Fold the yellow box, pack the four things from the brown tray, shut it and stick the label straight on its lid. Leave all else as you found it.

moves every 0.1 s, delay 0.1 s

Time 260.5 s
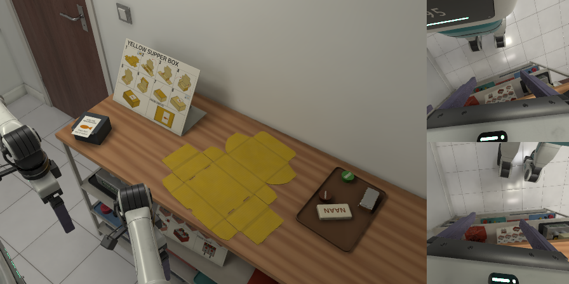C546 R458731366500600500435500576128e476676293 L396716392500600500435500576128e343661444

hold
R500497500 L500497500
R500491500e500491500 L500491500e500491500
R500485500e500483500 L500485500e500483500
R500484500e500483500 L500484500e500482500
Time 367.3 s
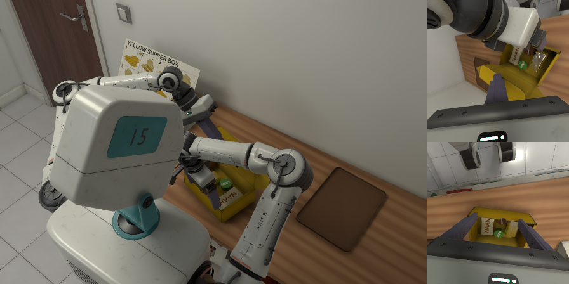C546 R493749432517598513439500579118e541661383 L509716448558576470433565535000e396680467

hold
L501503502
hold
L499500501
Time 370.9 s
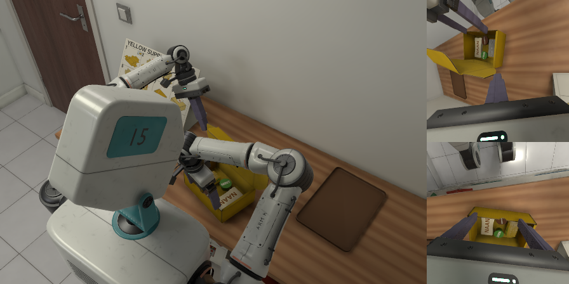C546 R493749432517598513439500579118e542661383 L494732487534584457430553548000e415687468

L489502476
L489502469e467499500
L499501466
L511501466
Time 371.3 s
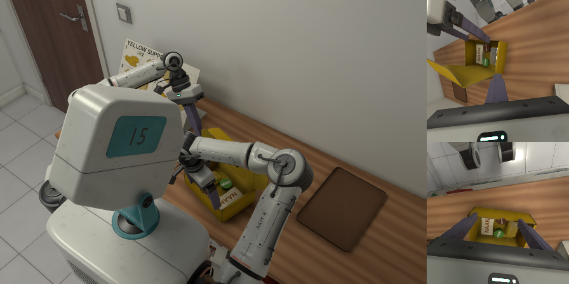C546 R493749432517598513439500580118e542661383 L489732478534584458430552549000e402687468

L523502471499500499500
L530503478498500497500
L535503489497499492500
L536502499497498488500
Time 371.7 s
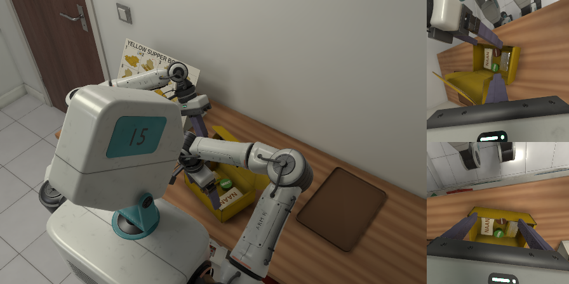C546 R493749432517598513439500580118e541661383 L497732465535583457431554548000e403687468

L529502505498498490500
L521501507499498494500
L512500505
L505500502
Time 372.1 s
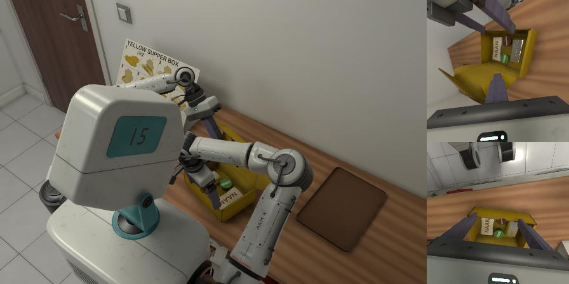C546 R493749432517598513439500580118e541661383 L509733466547576456438564545000e408691469

hold
hold
R502499497 L485501497500501503500e490492500
R507488494499499502460 L468501494501502508500e479490499
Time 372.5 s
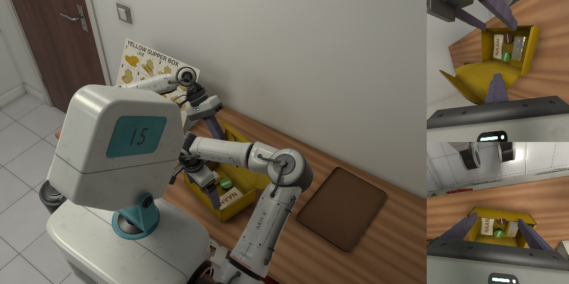C546 R493748432517598513439500580118e541661383 L510732466547576456438564545000e409691469

R520483489503501506460 L454500498502502511500e476492499
R532485484506503510460 L450500502503502511540e474491498
R539491483507504513500 L457505499507503508540
R540494482507505514460 L468510491512504505540
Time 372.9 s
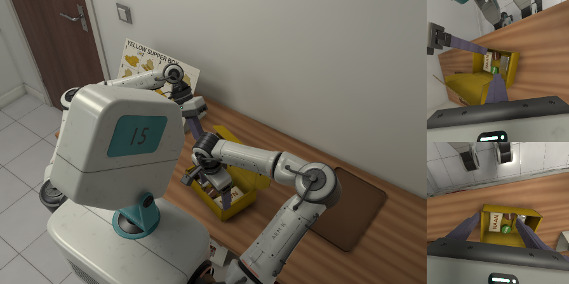C546 R504742426506598518442488581095e554660372 L490733465535584459431553549000e398687468

R540495483507506515460 L485515476519506505540
R540495484508506516460e538527430 L500518463524507506540
R542493487508506517460e529531428 L507518458526508507540
R543491491508506517460e518532434 L507517459526508506540
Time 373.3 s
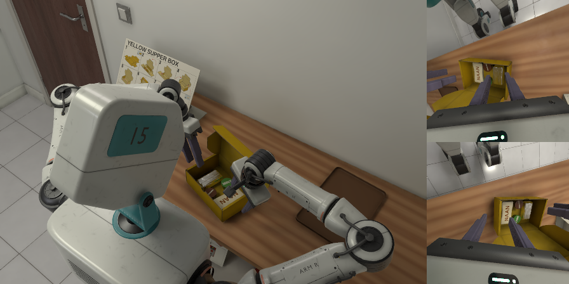C546 R521740419484594531455465582053e576670343 L486740452524596484433528568051e393682467

R543489500508505514460 L506514465522507505540
R541487507506504511462 L504510473516505504537
R533488511503503507500 L502506486509503502500
R524490511502502503500 L500503496
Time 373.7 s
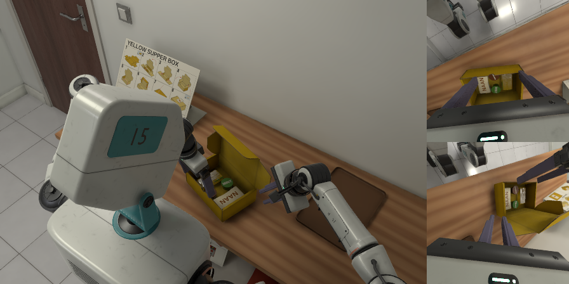C546 R540734420468585542469449580011e581682320 L488745439517598513439500579119e409673465

R513494508501501501500
hold
hold
R500501500
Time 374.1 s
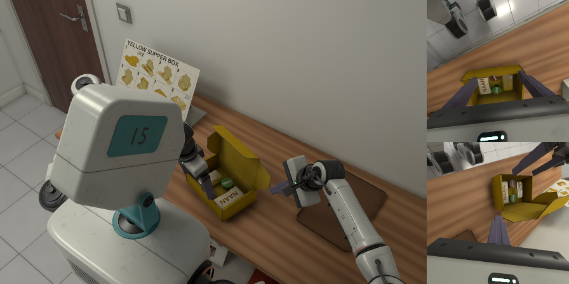C546 R545732422466584543471447580000e582683320 L488745438517598513439500579119e411672465

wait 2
R500500500
hold
L500500499
L500499498
hold
L500500500
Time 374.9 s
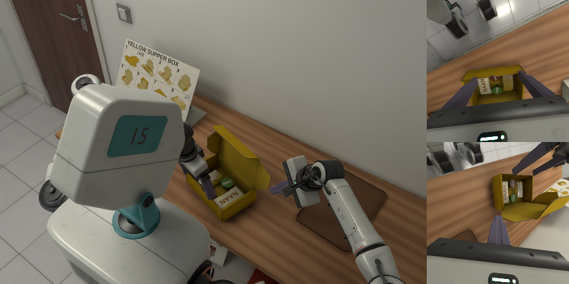C546 R545732423467584543471448580000e582683320 L488745438517598513439500579119e411672465

hold
L500502500
L501507501
R500500501 L503513502500501500500
R497500505500501500500 L503515503500502500500
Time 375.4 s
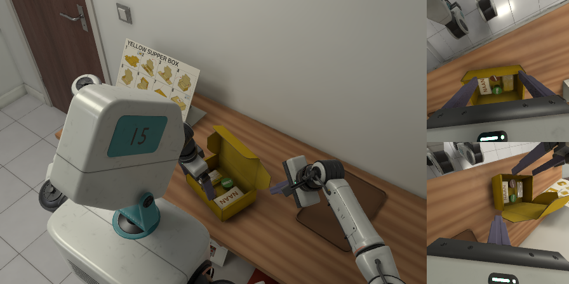C546 R545732423467584543471448580000e582683320 L488746438517598513439500579119e411673465

R493500509500502500500 L502514502
R488501505 L500513501499501501500
R482501500
R474501497
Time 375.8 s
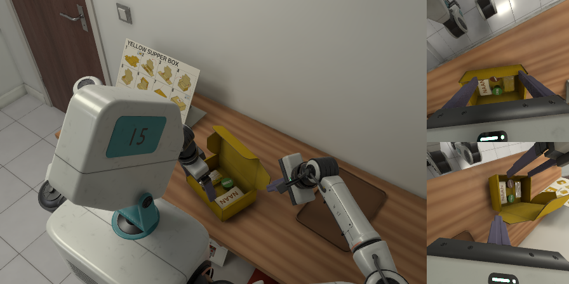C546 R542732424468584544472448581000e581682323 L489749439518597513440500580118e412675466

R467500500e498490506
R466499511e497487519 L499513499
R472499523
R480501532502501500500
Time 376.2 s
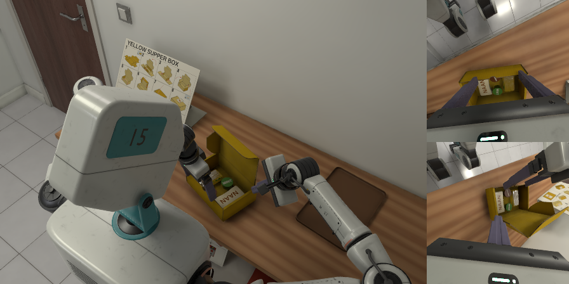C546 R529732424468584543472448581000e581678326 L490749439518597514439500579118e412675466

R489503536504501500500
R501503536508502500500
R510503534512503499500
R513503526510502499500
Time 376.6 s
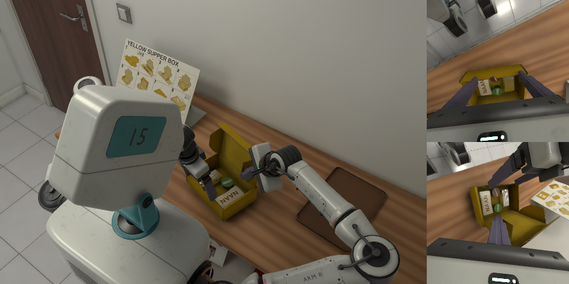C546 R524732438469581549473443578000e579677338 L490749439518597514439500579118e412675466

R513502518506501500500
R509501511
hold
hold
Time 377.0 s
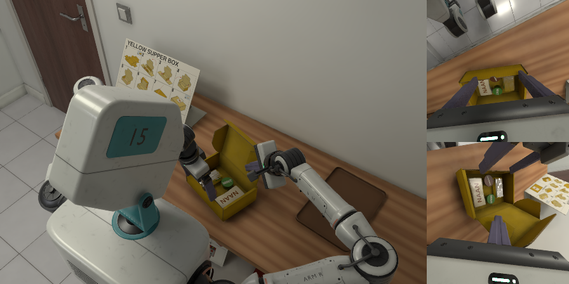C546 R528733446470576558474435572000e580680339 L490749439518597513439500579118e412675466

hold
R492499487496499500500e499492496 L499498499e499496499
R484498472492499500500 L499483500498500501460e498489496
R484498458490499501500 L501471500495489499460
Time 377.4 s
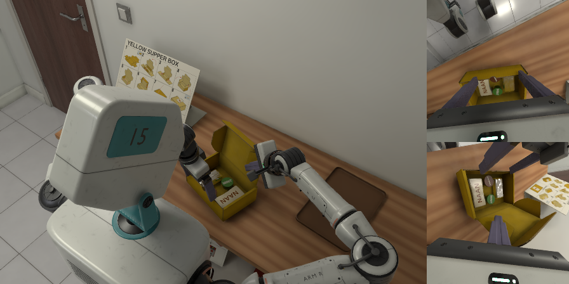C546 R527732444470577556474437573000e579679339 L489748439517598513440500580119e412674465

R489498451489499502540 L501467501491477497460
R498501456491503504500 L503465503489471496500
R505505467494510508500 L504460505488469496460
R511509484494519513500 L506456506488469496480e491484494
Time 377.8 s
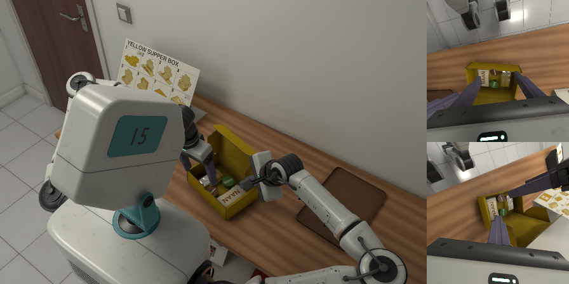C546 R523732425468583545477447582000e580677329 L490734440518598506419511558085e408669464

R514511499492526516500 L509455508488469496500
R515511507491528517500e501503493 L514456512488469496500
R515511508492529518500 L520459514489470496500
R514509507492529517500 L527464516489470496500
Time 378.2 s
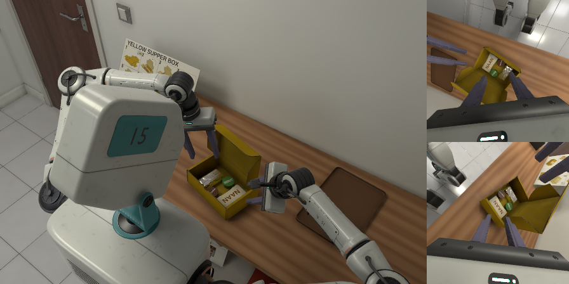C546 R528736423466581548519456588040e581681322 L494714444523597498403524510065e406662461

R513509507492529517500 L534472517489471496500
R512508508492529517500 L540485520490473496500
R511508508493529517500 L544496520492475496500e530497493
R511508508493529518500e500499499 L539503517494481497500e527499493
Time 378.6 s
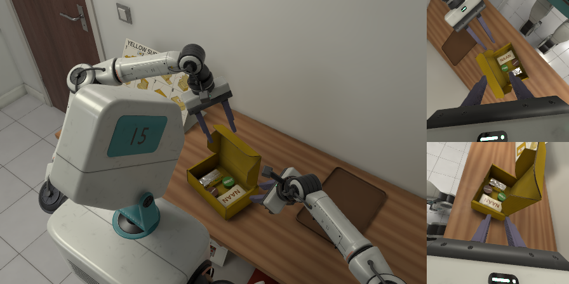C546 R534740426467578553565478572040e582683320 L509701452531595494411526463065e416659458

R511508507493529518500e499496500 L529505512496487497500
R510507508492529517500e500498502 L515504507498493498500
R510508508492529517500e500499505
R510509508492529517500 L501501500
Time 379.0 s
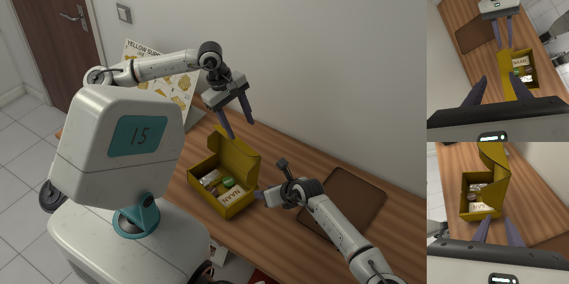C546 R539743430471577557593507537040e581682320 L522703457535593494422525443065e425659456

R510508508493529518500
R510510508493529518500
R509510508492529517500
R509510508492529517500e499495511
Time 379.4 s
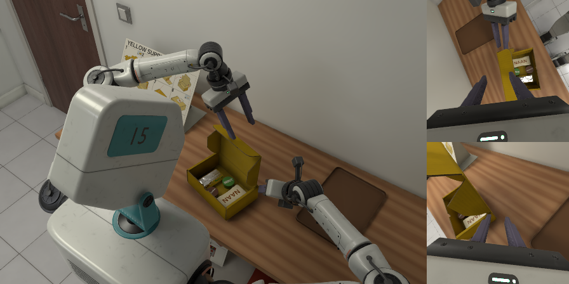C546 R543747434477577560593535492040e581682323 L522703457536593494422526443065e425659456

R509510508493528517500e499495510
R507509507494523514500e499497511
R505507504495517511500
R503504502497510506500
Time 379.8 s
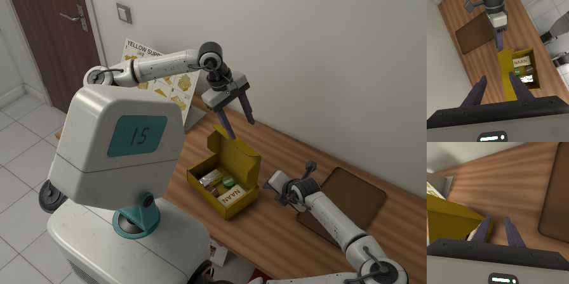C546 R547752437482579559571552452040e581680328 L522703457536593494422526443065e425659456

L500500500
R500500500500501500500
hold
hold
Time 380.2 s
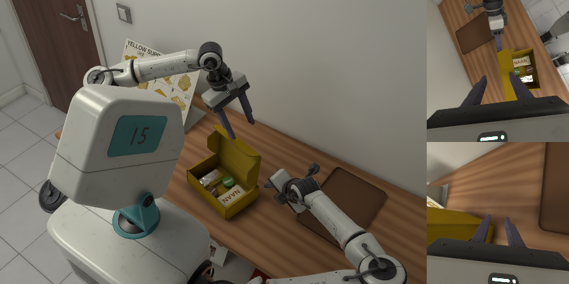C546 R548753438483579559563555445040e581680329 L522703457536593494422526443065e425659456

R503500506500497500500 L500500503500498500500
R505500512500495500500 L501500506500496500500
R504500509500496500500 L501500505500496500500
L501500502
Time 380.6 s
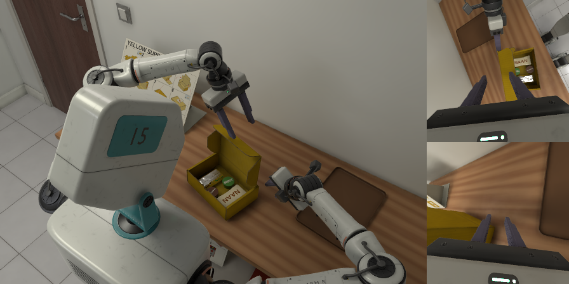C546 R549753440481579558565555447040e581681331 L522703458536593495424526441065e425659456

hold
hold
R501500501
hold
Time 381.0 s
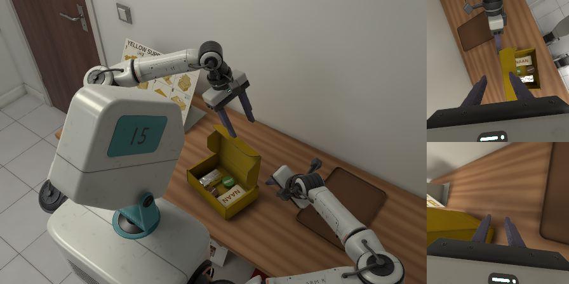C546 R549753441480579558566555448040e581681331 L522703459536593496425526439065e425659456

R500500500 L500501500
L501506499
L500512497499500501500
L492515492498500502500
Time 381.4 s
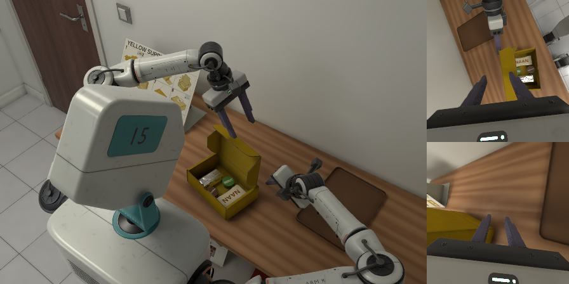C546 R549753441480579558566555448040e581681331 L522704459536593496425526439065e425659456

L483516486497500504500
L478518482496500505500
R498500502 L477520482496500506500
R491501510 L478521483495500506500
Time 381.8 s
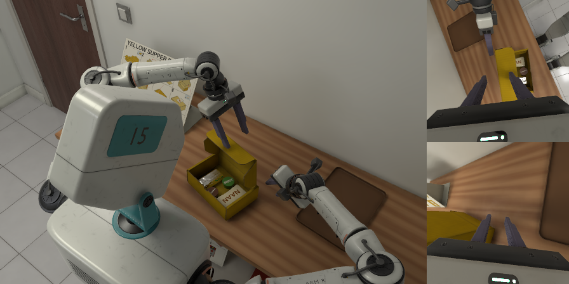C546 R549753441480579558566555448040e581681331 L516711453531595492424519438065e421661458

R482502519 L479523484494500507500
R474503526 L481526485494501508500
R470503531e488490541 L482527487494501509500
R469503533 L484528489490500513500
